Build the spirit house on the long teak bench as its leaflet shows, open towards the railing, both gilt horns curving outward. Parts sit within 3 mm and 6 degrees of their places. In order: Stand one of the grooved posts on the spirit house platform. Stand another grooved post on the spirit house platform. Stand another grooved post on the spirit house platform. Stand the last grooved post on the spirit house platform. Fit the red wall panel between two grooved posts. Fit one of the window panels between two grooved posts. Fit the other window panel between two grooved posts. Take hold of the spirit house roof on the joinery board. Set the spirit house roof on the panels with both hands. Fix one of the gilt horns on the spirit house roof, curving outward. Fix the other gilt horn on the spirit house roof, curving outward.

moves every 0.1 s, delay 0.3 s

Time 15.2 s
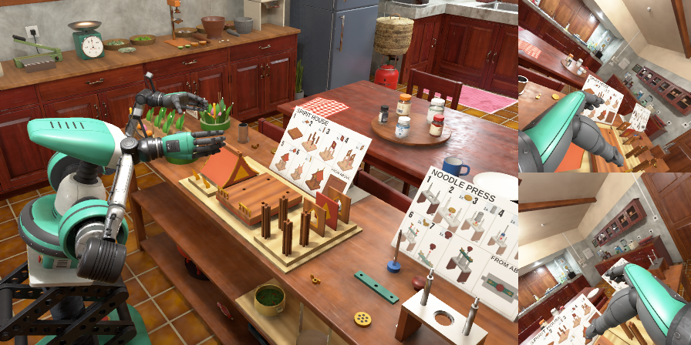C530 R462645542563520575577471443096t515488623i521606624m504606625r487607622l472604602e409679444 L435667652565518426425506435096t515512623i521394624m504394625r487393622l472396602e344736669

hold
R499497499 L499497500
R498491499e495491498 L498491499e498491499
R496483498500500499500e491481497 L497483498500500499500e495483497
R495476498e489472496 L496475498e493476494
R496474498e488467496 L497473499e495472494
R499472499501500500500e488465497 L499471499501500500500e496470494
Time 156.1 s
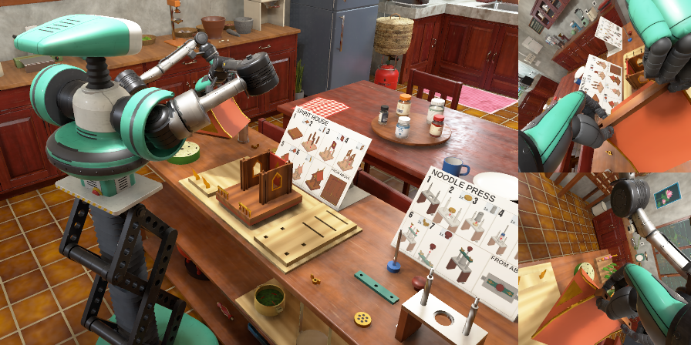C530 R458660639519590539410500543002t516536624i516560625m506545563r490543556l480538554e498598534 L472660670501600504410499544003t517466624i517441625m506454563r490458556l480462554e385642641

B502502420
B502501423
B501501429
B501501437
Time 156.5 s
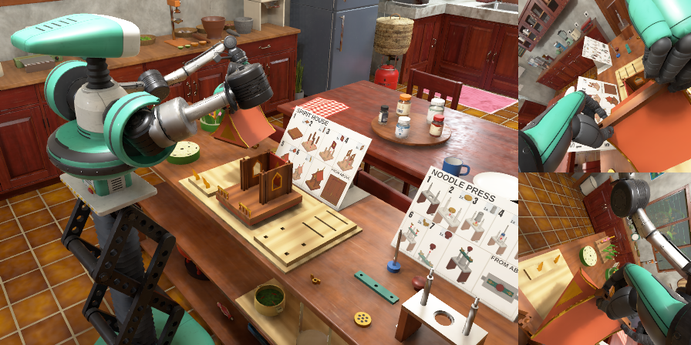C530 R477660621527590534422500563002t516536624i516560625m506545563r490543556l480538554e492598510 L498660648502600504422499563003t517466624i517441625m506454563r490458556l480462554e407642639

B501502446
B501501457
B500501470
B500500483
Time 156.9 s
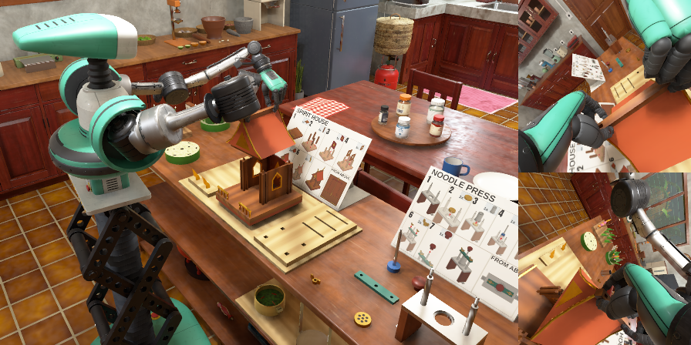C530 R490660603533590528435500576002t516536624i517560625m506545563r490543556l480538554e484598491 L515660626503600503435499576003t517466624i517441625m506454563r490458556l480462554e424642635

hold
hold
hold
R497501498 L498501498500500500500
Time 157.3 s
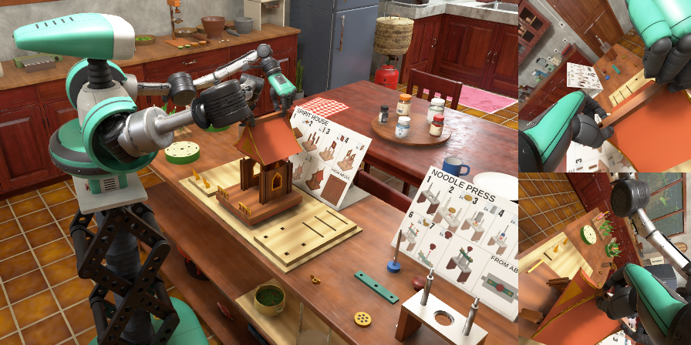C530 R493660597534590526440500580002t516536624i517560625m506545563r490543556l480538554e481598486 L519660619503600503440499580003t517466624i517441625m506454563r490458556l480462554e429642632

R497505496 L497505496
R497508494 L497508494
R497508494 L498507494
R497508494 L498506495
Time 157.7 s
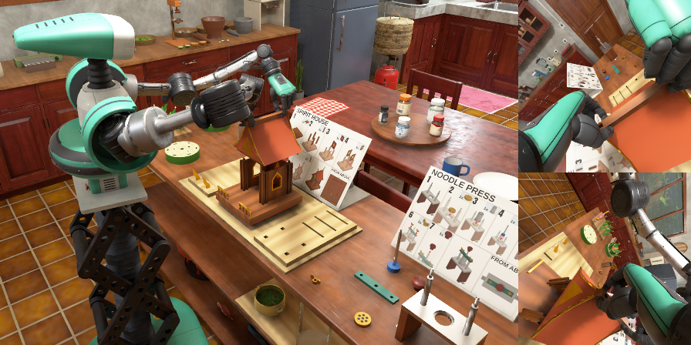C530 R492661597534590526440500580002t516536624i517560625m506545563r490543556l480538554e481598486 L519661618503600503440499580003t516466624i517441625m506454563r490458556l480462554e428643632

R497506495 L498505496
R498503497 L498503497
hold
R498498499
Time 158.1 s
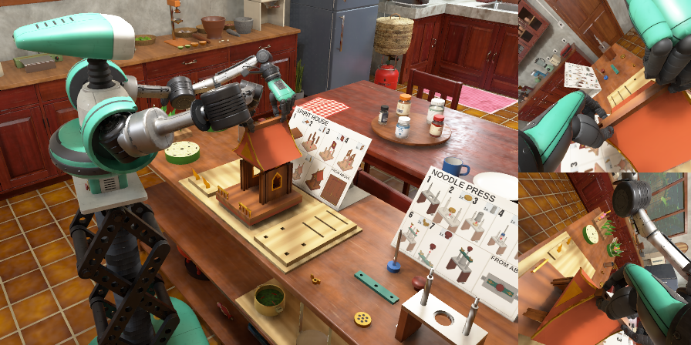C530 R492665595535590526440500580002t516536624i517560625m506545563r490543556l480538554e481599485 L518665617503600503440499580003t516466624i517441625m506454563r490458556l480462554e428645632

hold
hold
R498497500 L498496501
R499497501500499500500 L498496503500499500500
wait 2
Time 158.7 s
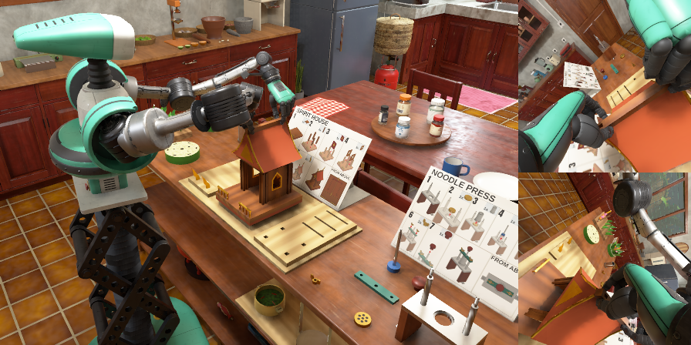C530 R492666595534590526440500580002t516536624i517560625m506545563r490543556l480538554e481600484 L518666616503600503440499580003t516466624i517441625m506454563r490458556l480462554e427647632

hold
hold
hold
hold
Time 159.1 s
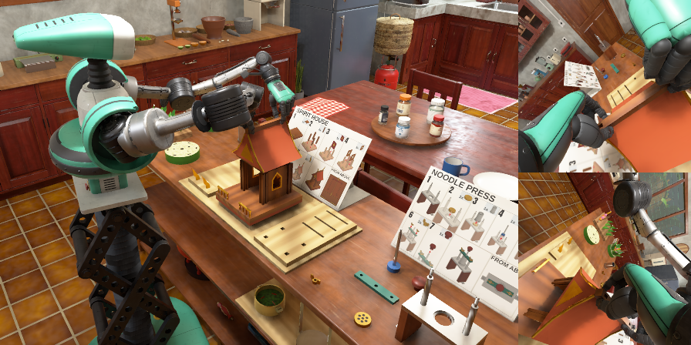C530 R492666596534590526439500579002t516536624i517560625m506545563r490543556l480538554e481600485 L518666617503600503439499579003t516466624i517441625m506454563r490458556l480462554e427647633

R498497498 L499497498
hold
R498498498
L498497499
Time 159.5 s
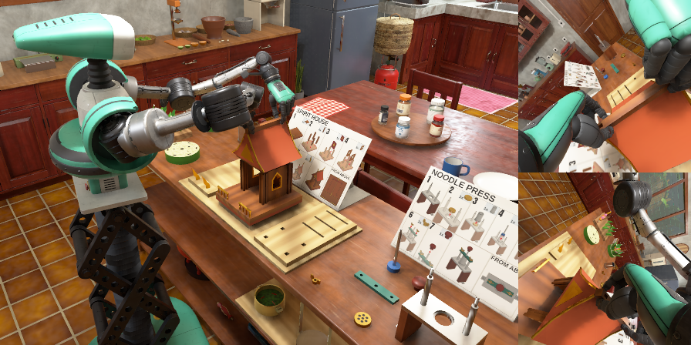C530 R492666595534590526439500579002t516536624i517560625m506545563r490543556l480538554e481600485 L518666617503600503439499579003t516466624i517441625m506454563r490458556l480462554e427647633

R498499499 L498498499
R498500499 L499500500
R498501499 L499501499
R498503499500501500500 L499502499
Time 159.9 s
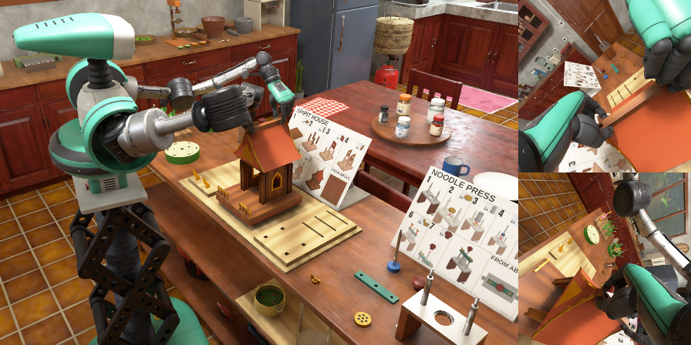C530 R492666595534590526439500579002t516536624i517560625m506545563r490543556l480538554e481600485 L518666617503600503439499579003t516466624i517441625m506454563r490458556l480462554e427647633

R497504499 L498502499
R498504499 L498503500
R498503499 L498503500
R498501499
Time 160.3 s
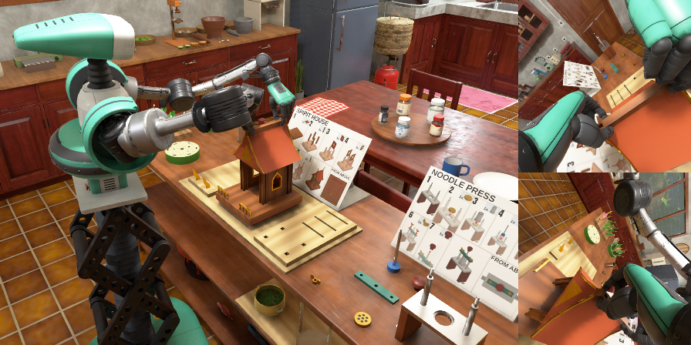C530 R492668595534590526440500580002t516536624i517560625m506545563r490543556l480538554e481600485 L518668617503600503439499579003t516466624i517441625m506454563r490458556l480462554e427648632

hold
hold
hold
hold
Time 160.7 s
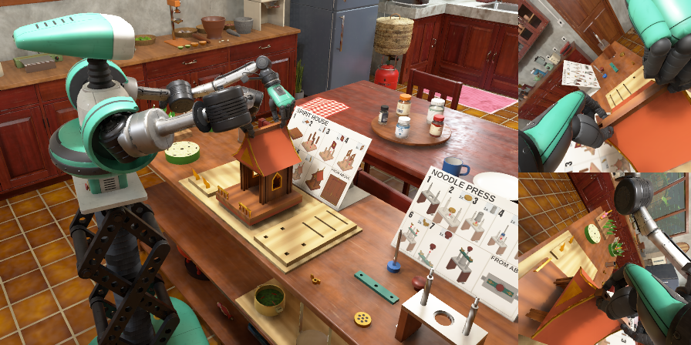C530 R492670595534590526440500580002t516536624i517560625m506545563r490543556l480538554e482601485 L518670617503600503439499579003t516466624i517441625m506454563r490458556l480462554e427649633

R499500499t501514495i502486495l500500501 L499500499t501486495i502514495l499500500
Rt501500500i500499500l500500501 Lt499500500i500501500l500500501
Rt500499500i500501500l501500500 Lt500501500i500499500l501500500
R499500499t500499500i500501500l501500500 Lt500501500i499499500l501500500
Rt500499500i500502500 Lt501501500i500498500
Rt500498500i500502500 Lt501502500i500498500
Rt500489500i499509500m500499504r500498503l500500502 Lt500509500i500491500m500502503r500501504l500500501
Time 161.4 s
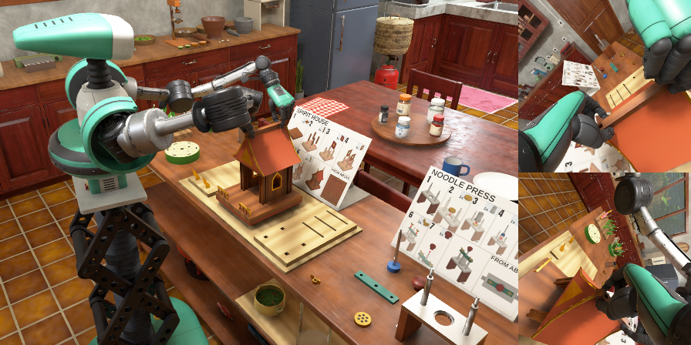C530 R492670595534590526440500580005t516533624i516563626m506545563r490543556l480538554e482601485 L518670617503600503439499579007t516469624i516439626m506454563r490458556l479462554e427649632

Rm500499507r500499503l500500503 Lt499509500i499491500m500501503l500499503
Ri499505500m500499507r500498507 Lm500502507r501503504l500500503
Rm500500506l500500502 Li499497500m500501507r500501505
Rm500500504r500500504 Lm500500506r500501505l501500501
Rr500500502l500500501 L500499500m500499504r500499503l501499501
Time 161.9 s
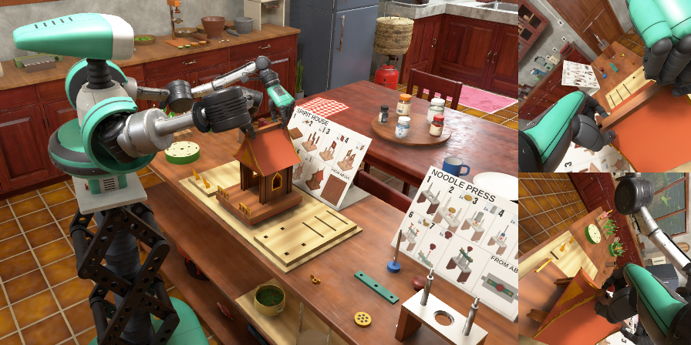C530 R492670595534590526440500580017t516525624i516570626m506544567r490542558l479538556e482601485 L518670616503600503439499579017t516475624i516432626m506456565r490458559l479462555e427649632

R500495500m500500502r500500502l500500501 L500494500m500500502r500500502
R500487500 L500486500m500500502l500499501
R500478499l500501501 L499477500r500500501
R500471498r500499501 L497471501l500499501
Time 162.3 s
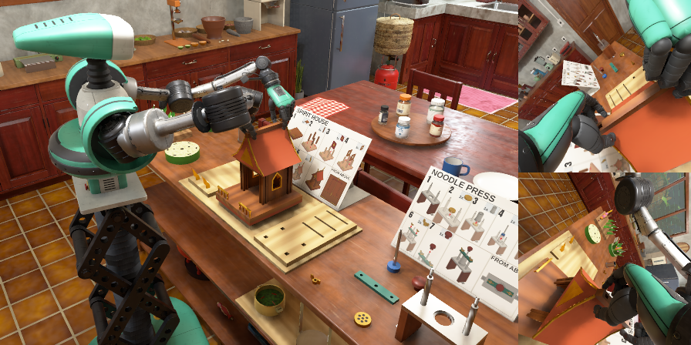C530 R492670595534590526440500580020t515522624i515571626m507543573r490541564l479538558e482601485 L518670616503600503439499579021t515478624i516428626m506457572r490460565l479462558e427649632

R504470490501502499500l500501501 L489474507501495499500e494495513
R510475477501504497500 L476484516501488499500e479510529
R514483465502506496500 L465497522502484500500
R517490459502508496500 L459504524502482500500
